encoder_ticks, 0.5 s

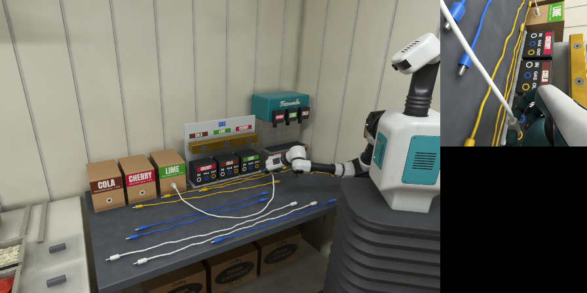R joints -10 34 112 -6 -60 -6, 421 -470 83, 11 -67 -73, 98 19 -2, 4, tips 17 33 106, 20 59 108, 7 45 63, -10 43 56, -22 42 51. Torso joints 390. Base. Camera 422 946 753, 18 -92 -35, -98 -19 0
1938,2433,3317,1979,1363,1975,4,17,33,106,20,59,108,7,45,63,-10,43,56,-22,42,51,390,0,0,2048

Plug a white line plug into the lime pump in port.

2071,2497,3159,2328,1521,1628,0,19,48,98,21,44,98,7,45,63,-10,43,56,-21,41,52,390,0,0,2048
